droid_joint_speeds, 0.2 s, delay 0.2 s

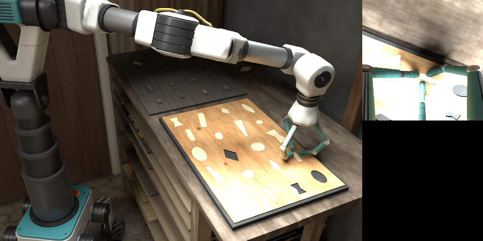R joints 86 127 -106 65 105 -72 94, -108 -881 0, 3 1 -100, -94 -35 -3, 20, tips 0 -16 167, 15 8 168, -15 8 168. Torso joints 337. Base. Camera -1008 -644 716, 83 9 -56, 11 -99 0

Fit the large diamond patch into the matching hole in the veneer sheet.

[-0.11, 0.04, 0.16, 0.07, 0.00, -0.08, 0.04, 0.78, 0.000, -0.056, 0.000, 0.045, 0.029, 0.000, -0.044, 0.024, 0.000, 0.000, 0.000, 0.000, 0.00]
